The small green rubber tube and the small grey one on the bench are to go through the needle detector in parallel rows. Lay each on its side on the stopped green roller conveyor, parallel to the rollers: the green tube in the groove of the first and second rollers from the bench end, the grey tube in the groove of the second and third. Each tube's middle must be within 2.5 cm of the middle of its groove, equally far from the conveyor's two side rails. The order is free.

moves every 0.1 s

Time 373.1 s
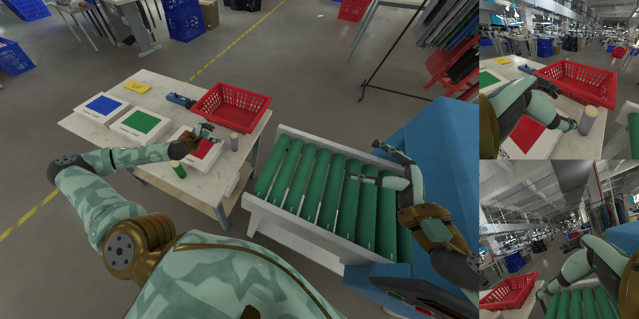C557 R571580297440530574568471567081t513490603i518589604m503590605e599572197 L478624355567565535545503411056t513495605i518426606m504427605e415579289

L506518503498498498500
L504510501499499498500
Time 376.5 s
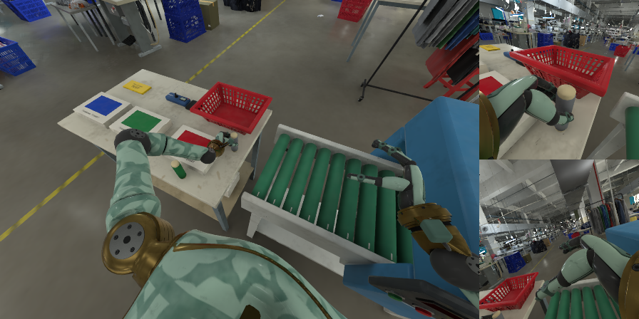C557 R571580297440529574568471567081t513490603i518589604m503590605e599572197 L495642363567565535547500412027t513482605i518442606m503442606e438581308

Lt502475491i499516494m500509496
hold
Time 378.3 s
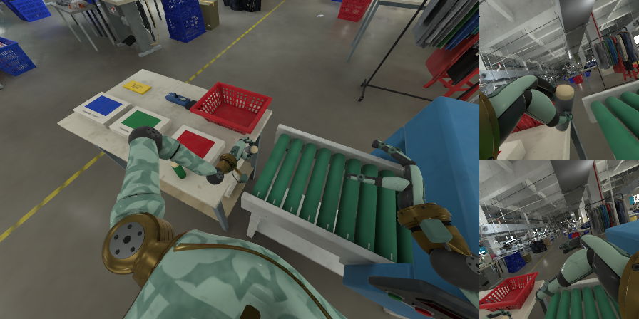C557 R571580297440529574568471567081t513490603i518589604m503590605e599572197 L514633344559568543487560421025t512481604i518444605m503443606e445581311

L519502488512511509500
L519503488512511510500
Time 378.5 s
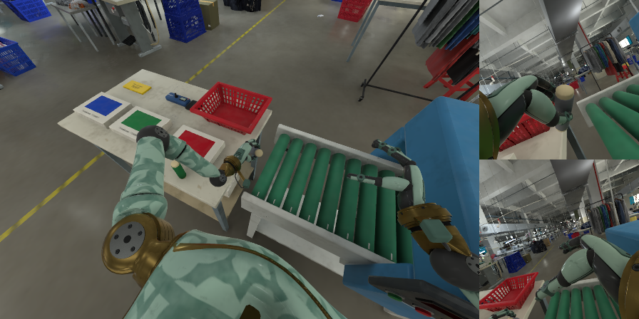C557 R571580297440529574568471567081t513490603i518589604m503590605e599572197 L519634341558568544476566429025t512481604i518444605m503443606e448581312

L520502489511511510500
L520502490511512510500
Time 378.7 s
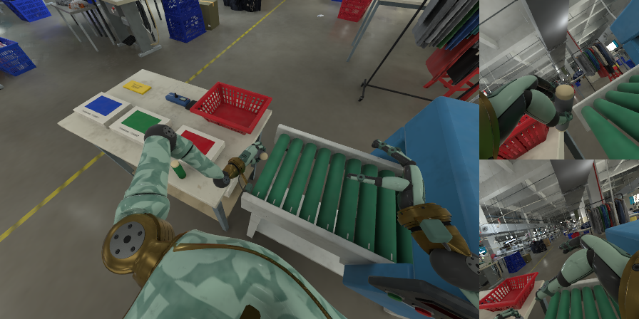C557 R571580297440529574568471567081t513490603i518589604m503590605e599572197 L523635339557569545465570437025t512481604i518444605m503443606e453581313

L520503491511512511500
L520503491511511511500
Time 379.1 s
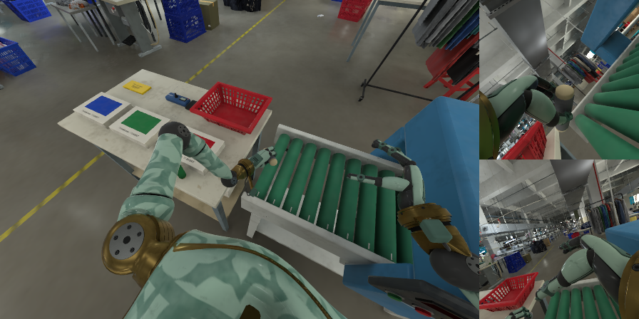C557 R571580297440529574568471567081t513490603i518589604m503590605e599572197 L532636336553570547446571455025t512481604i518444605m503443606e461580313

L521503494510511511500t502483496i499510497m501507497
L521503494510511511500t502481495i499512496m501508497
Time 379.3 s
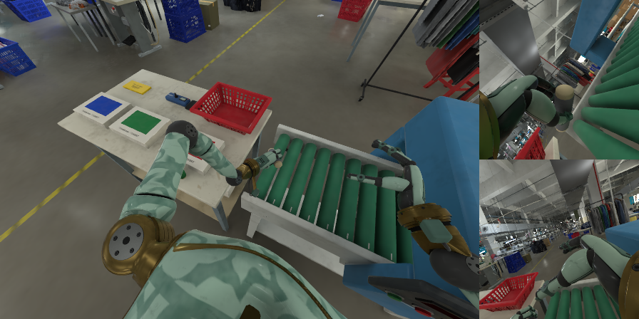C557 R571580297440529574568471567081t513490603i518589604m503590605e599572197 L538637335550571549434568468024t513481604i518444605m504443605e466579313

L521504495510512511500t502479494i499513496m501509497
L520504496509512511500t502477493i499514495m500509496e518498497
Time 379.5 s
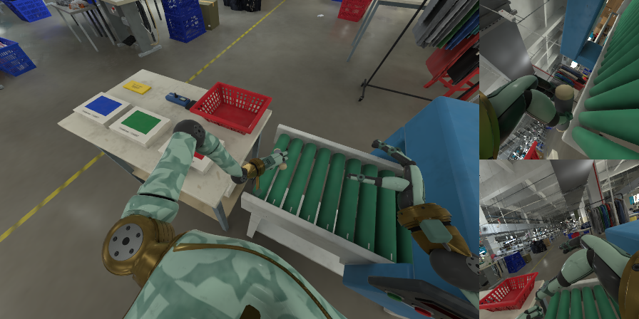C557 R571580297440529574568471567081t513490603i518589604m503590605e598572197 L543638334549572550426564480024t513481604i518444605m504444605e471578313

L520505497509511512500e519497496
L520506498509511512500e521498495
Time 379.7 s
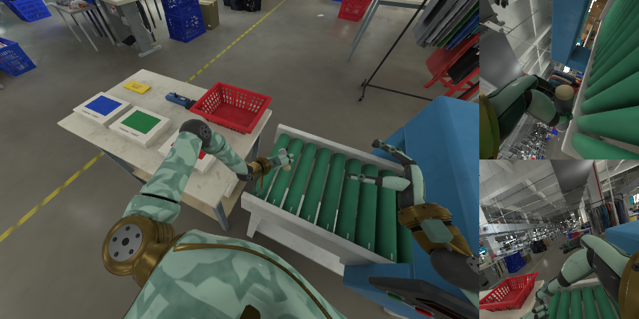C557 R570580297440529574568471567081t513490603i518589604m503590605e598572197 L547640334546573551419558491024t513481604i518445605m503444605e475577312

L520507498509511512500
L519508498509512512500i499513496
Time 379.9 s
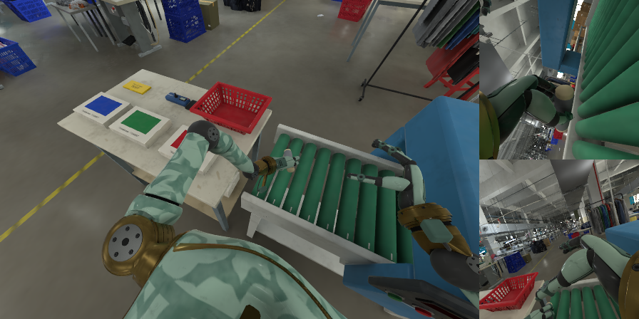C557 R570580297440529574568471567081t513490603i518589604m503590605e598572197 L552642333544573552414550502024t513481604i518445605m503444605e479576310

L518510499508512512500
L517512500508511512500
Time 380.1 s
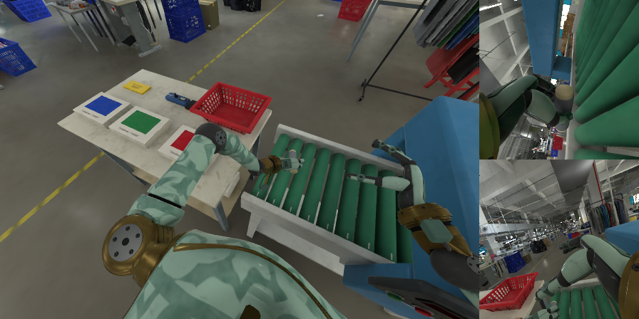C557 R570580297440529574568471567081t513490603i518589604m503590605e598572197 L556644334542574553410541513024t513481604i517445605m503444605e483577309

L515514500508511512500
L512517500507512513500
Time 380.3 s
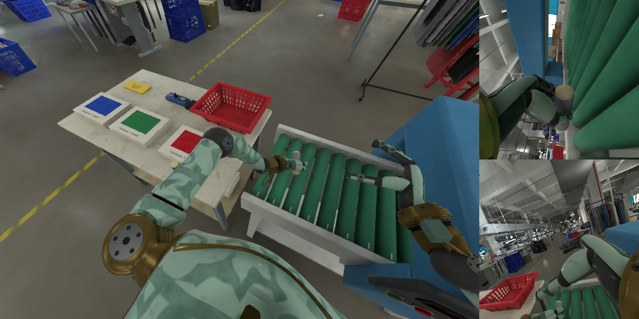C557 R570580297440529574568471567081t513490603i518589604m503590605e598572197 L560648334539575554408531524024t513481604i517444605m503444605e487578307

L508517500507512513500t502479493i500512496
L504515499507512512500
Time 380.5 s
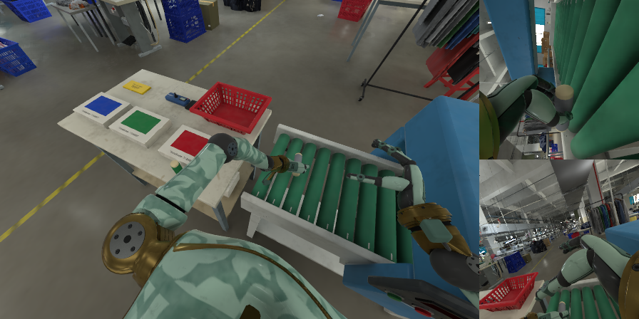C557 R570580297440529574568471567081t513490603i518589604m503590605e598572197 L562652334537576554408520534024t513481604i518444605m503444605e489582306

L501512498506510511500
R498499498 L499508498505508510500
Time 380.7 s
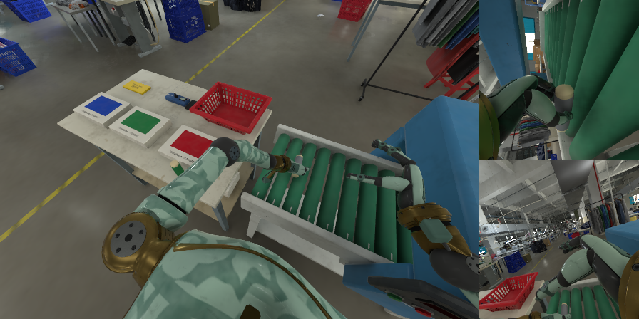C557 R570580297440529574568471567081t513490603i518589604m503590605e598572197 L562655334534576555410511541024t513481604i518444605m503444605e491584305

L498504498503506506500t501482495i499511497m500507498
Lt501485497i499509498m500506498
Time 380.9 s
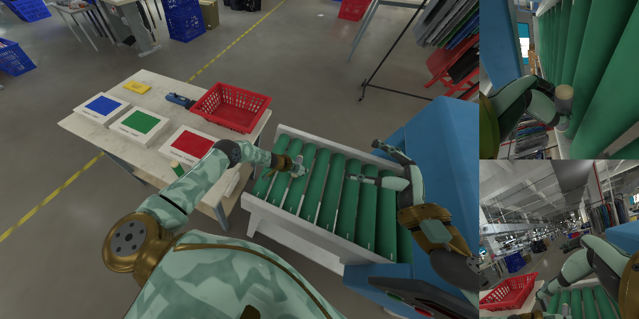C557 R570580297440529574568471567081t513490603i518589604m503590605e598572197 L562655335534577555411507545024t513481604i518444605m503444605e492585304

L497500497
hold
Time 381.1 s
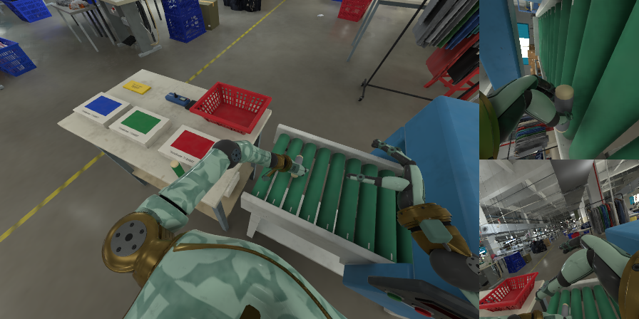C557 R570580297440529574568471567081t513490603i518589604m503590605e598572197 L562656335534577555411507545025t513481604i517444605m503444605e492585304

Li500509497m501506498
hold
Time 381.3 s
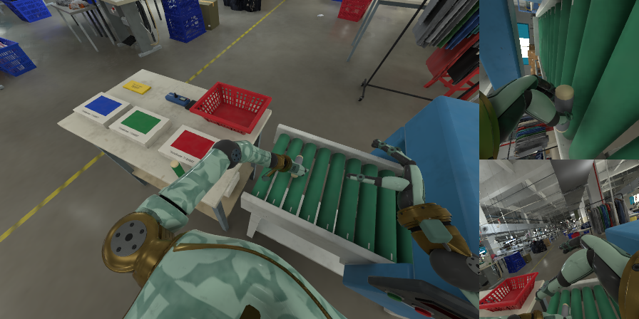C557 R570580297440529574568471567081t513490603i518589604m503590605e598572197 L562656335534577555411507545025t513481604i517444605m503444605e492585304

L497500497t500485497i500508498
L497505497
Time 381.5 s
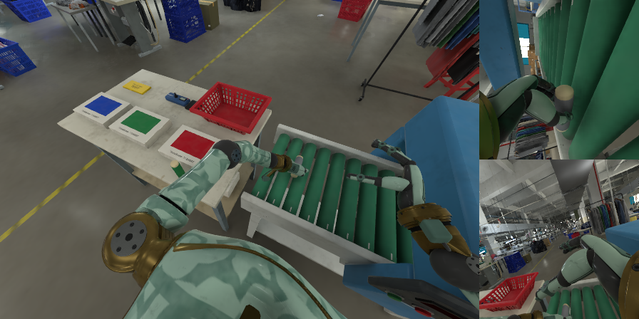C557 R570580297440529574568471567081t513490603i518589604m503590605e598572197 L562656335534577555411507545025t513481605i518444605m504444605e492586304

L497510496500501500500
L497511496
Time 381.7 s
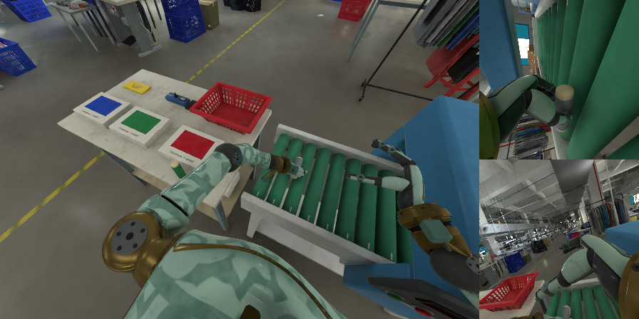C557 R570580297440529574568471567081t513490603i518589604m503590605e598572197 L562659334534577554411507546025t513481605i518444605m504444605e492588303

L497509496500501500500
L497506496
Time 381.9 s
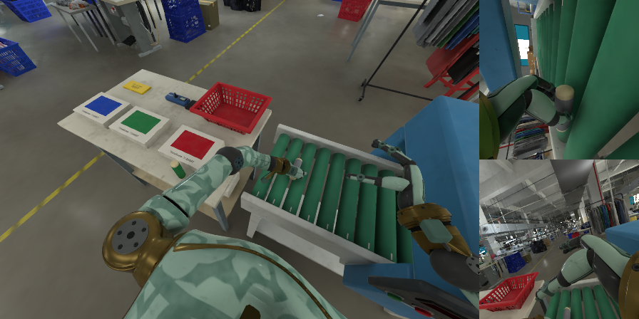C557 R570580297440529574568471567081t513490603i518589604m503590605e598572197 L562661334534577554412507546025t513481605i518444605m504443605e493590302

Lt501486497m500506498
L498500497
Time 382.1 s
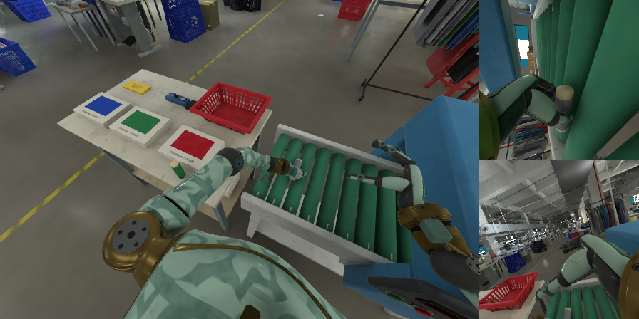C557 R570580297440529574568471567081t513490603i518589604m503590605e598572197 L562661334534577554412507546025t513481605i518444605m504443605e493591302

Li500507498
hold
hold
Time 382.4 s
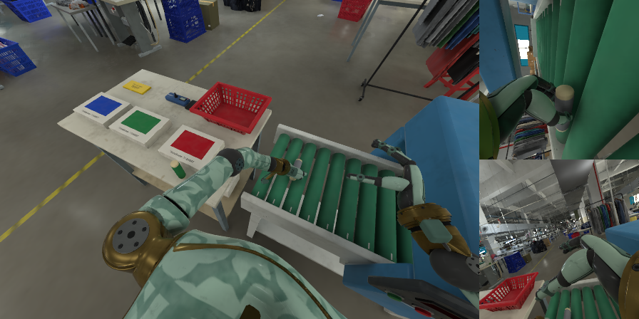C557 R570580297440529574568471567081t513490603i518589604m503590605e598572197 L562662334534577554412507546025t513481605i518444605m504443605e493591302

hold
Lt500487497i499507498m500505498
Lt500494499i500503499m500503499
Lt500501500i500499500m500499500
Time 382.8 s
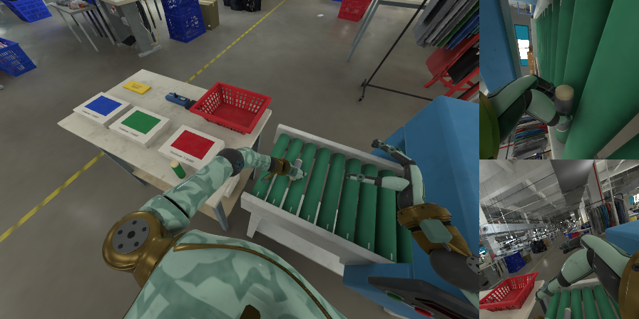C557 R570580297440529574568471567081t513490603i518589604m503590605e598572197 L562662334534577554412507546025t513481605i518444605m503443605e493591302

Lt500502500i500498500m500498500
Lt500503500i500497500m500497500
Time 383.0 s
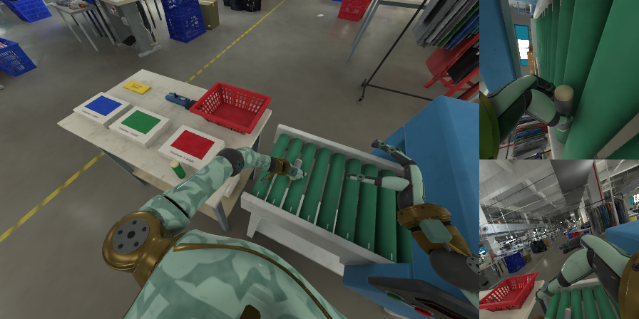C557 R570580297440529574568471567081t513490603i518589604m503590605e598572197 L562662334534577554412507546028t513483605i518442605m503442606e493591302

Lt500503500i500496500m500496500
Lt500506500i500493500m500493500
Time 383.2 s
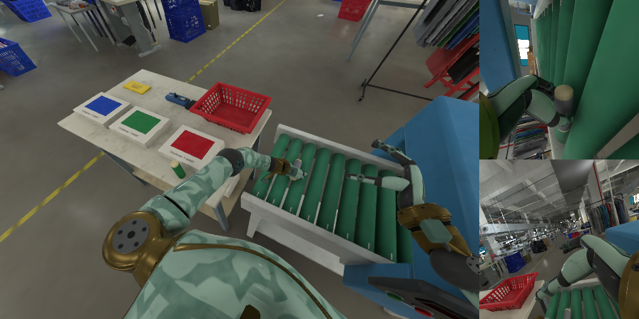C557 R570580297440529574568471567081t513490603i518589604m503590605e598572197 L562661334534577554412507546032t513485605i518440605m503440606e493591302

Lt500504500
Lt500501500
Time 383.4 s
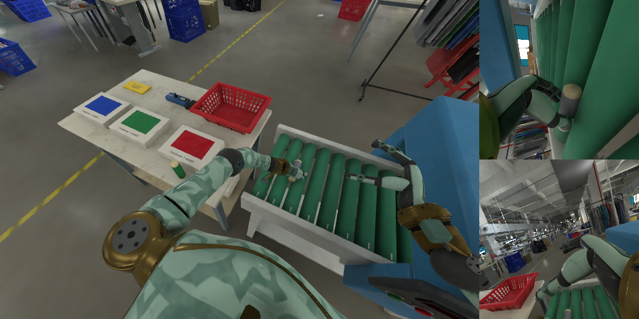C557 R570580297440529574568471567081t513490603i518589604m503590605e598572197 L562661334534577554412507546039t513488605i518436605m503436606e493591302

hold
Li500498500
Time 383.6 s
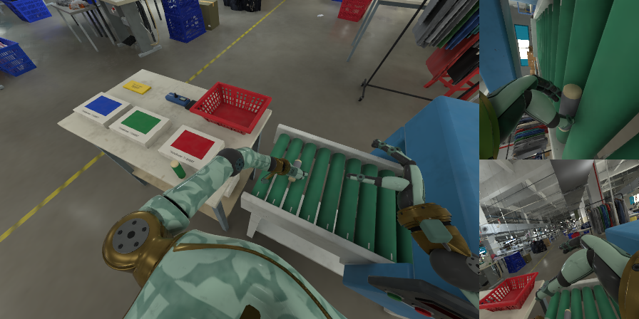C557 R570580297440529574568471567081t513490603i518589604m503590605e598572197 L562661334534577554412507546040t513488605i518435605m503434606e493591302

L496496498
L496490498
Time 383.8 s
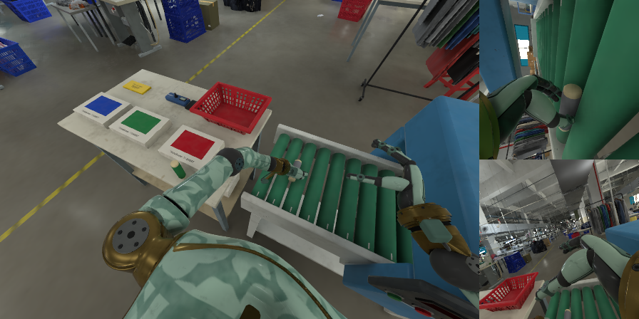C557 R570580297440529574568471567081t513490603i518589604m503590605e598572197 L562661334534577554412507546040t513487605i518434605m503434606e493590302

L494484498499499498500i499500500
L492478498497496495500i500501500e482486513
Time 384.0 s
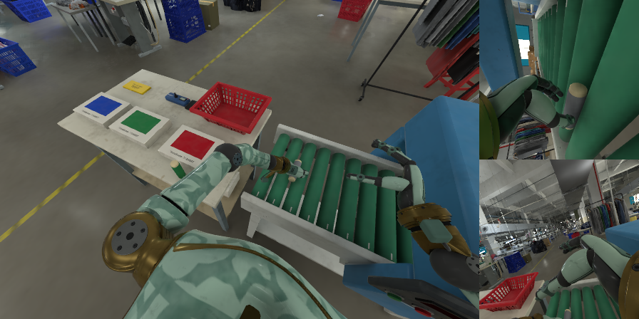C557 R570580297440529574568471567081t513490603i518589604m503590605e598572197 L561658334535577554411508546041t513487605i518434605m503434606e491587304

L487472498494493491500
L480468497492491489500
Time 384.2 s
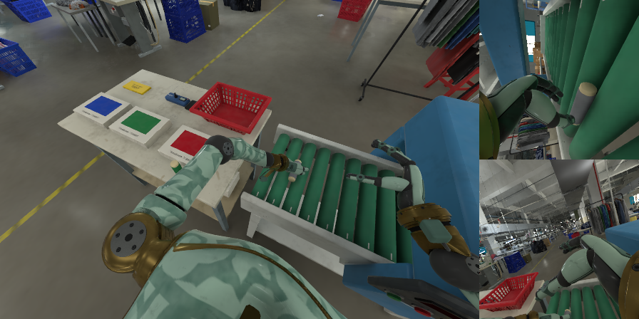C557 R570580297440529574568471567081t513490603i518589604m503590605e598572197 L559652335537577552410516540040t513487605i518434605m503434606e485583308

L474468497491489488500
L471470498490489488500
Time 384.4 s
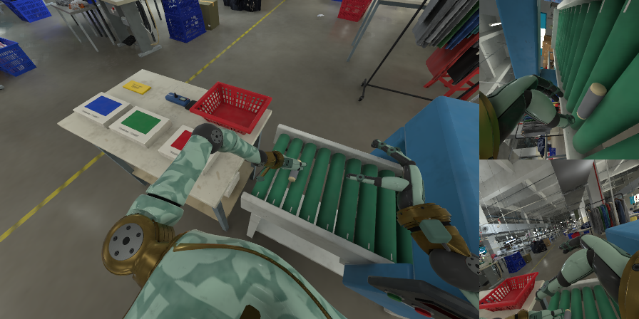C557 R570580297439529574568471567081t513490603i518589604m503590605e598572197 L554645334539577550409527531040t513487605i518434605m503434606e480576310

L469474498490489489500
L467478499490489489500
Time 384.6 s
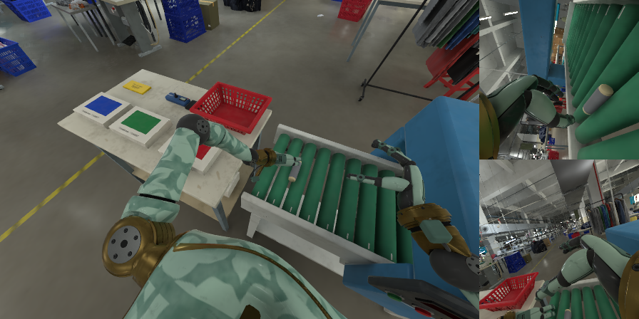C557 R570580297439529574568471567081t513490603i518589604m503590605e598572197 L548639334542577548409536521040t513487605i518434605m503434606e473571312

L464481500490489489500
L463482499489490489500
